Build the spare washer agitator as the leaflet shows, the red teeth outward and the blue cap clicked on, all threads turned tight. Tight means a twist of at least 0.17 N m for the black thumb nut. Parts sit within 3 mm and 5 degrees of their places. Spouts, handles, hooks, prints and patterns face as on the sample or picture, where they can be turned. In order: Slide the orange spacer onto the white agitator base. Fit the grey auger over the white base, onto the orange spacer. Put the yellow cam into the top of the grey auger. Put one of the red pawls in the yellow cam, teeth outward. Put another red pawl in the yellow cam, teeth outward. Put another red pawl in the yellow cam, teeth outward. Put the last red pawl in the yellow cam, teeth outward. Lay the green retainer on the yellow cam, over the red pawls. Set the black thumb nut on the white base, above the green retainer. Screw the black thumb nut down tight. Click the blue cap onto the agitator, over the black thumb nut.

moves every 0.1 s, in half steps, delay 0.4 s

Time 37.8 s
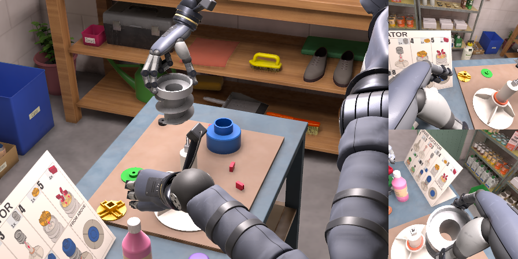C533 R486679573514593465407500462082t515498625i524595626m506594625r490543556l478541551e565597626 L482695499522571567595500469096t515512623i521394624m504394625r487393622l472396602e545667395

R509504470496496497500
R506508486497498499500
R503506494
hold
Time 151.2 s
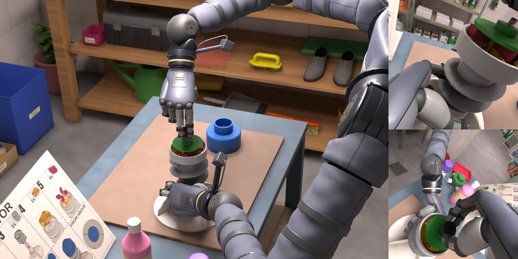C533 R491699558500600500488500401020t516527624i524562625m506562625r490543556l478542551e551645633 L491741557513553584599500485073t515497624i523409625m506409625r490460566l478461559e527705435

Lt500496500i500499500
Lt500496500m500499500
Lt500496500i500503500m500503500
Lt501485499i500510500m500510499r500500498l501500498
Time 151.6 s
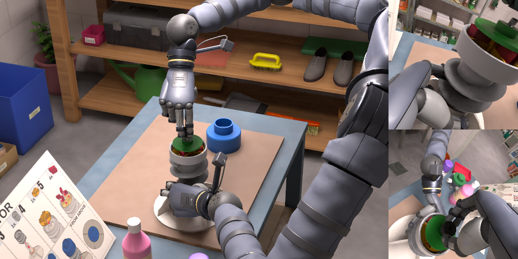C533 R491699558500600500488500401020t516527624i524562625m506562625r490543556l478542551e551645633 L491741557513553584599500485064t515492624i523414625m506413625r490460566l478461559e527705435

Lt502473496i499516499m500516497r500500497
Lt502469494i499517498m500517496l501500497
Lt502468493i499518498m499518496r500500497
L500500500r500500497l501500498
L500502500l500500498
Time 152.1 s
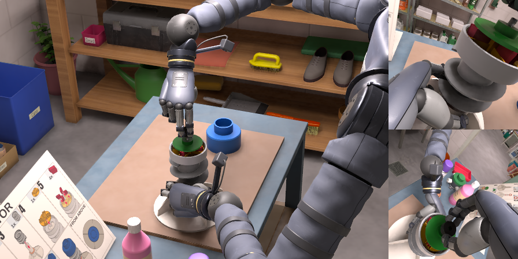C533 R491699558500600500488500401020t516527624i524562625m506562625r490543556l478542551e551645633 L491742557513553584599500485061t515490624i524414626m506414625r490460565l479461558e527705435

Lt502468494m500517497r500500497l500500498
hold
Lr500499497l500499498
L500502500
hold
Lr499499499l500499499
hold
R500502500
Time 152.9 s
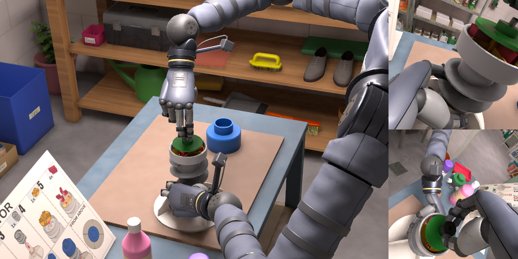C533 R491699558500600500488500401020t516527624i524562625m506562625r490543556l478542551e551645633 L491742557513553584599500485059t516489624i524415625m507415625r491459558l479460553e527705435

R500504500 Lr500499499l500499499
R500506500
R497506499499500498500
R497508499
R500508500t500508498i499495498
R501506502
R501506502
